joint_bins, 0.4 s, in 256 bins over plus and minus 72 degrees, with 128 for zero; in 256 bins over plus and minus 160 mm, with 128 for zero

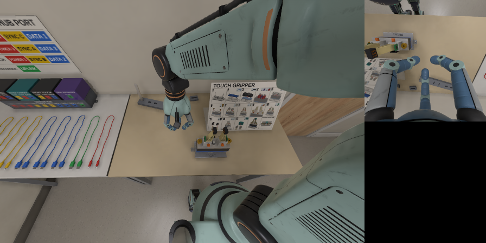R joints -37 4 114 -1 65 -25, 287 222 281, -12 -5 -99, 45 89 -10, 26, tips 0 -22 147, 18 10 147, -18 10 146. Torso joints 318. Base. Head 0 58. Camera 37 209 705, 53 0 -85, 0 -100 0

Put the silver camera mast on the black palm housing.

128 128 128 128 128 128 47 128 128 128 128 128 128 128 128 128 128 127 182 128 128 128
